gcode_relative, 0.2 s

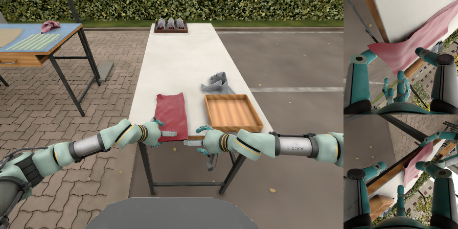R 499 -97 847, 52 53 -67, 46 48 74, 73, tips 0 -45 147, 39 22 147, -39 22 147. L 551 31 833, 53 -52 -67, 84 39 37, 73, tips 0 44 146, 39 -22 147, -38 -22 146. Base. Head 0 45. Camera 107 0 1397, 71 0 -71, 0 -100 0

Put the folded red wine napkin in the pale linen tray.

T1 G91 G1 X0.0 Y0.0 Z0.0 A0.0 B0.0 C0.0 S73.9
T2 G91 G1 X-1.1 Y1.3 Z1.2 A0.0 B0.0 C0.0 S63.6
T2 M100 (thumb) 0.0 -2.7 0.0
T2 M100 (index) -2.4 1.5 -0.1
T2 M100 (middle) 2.1 1.1 -0.3
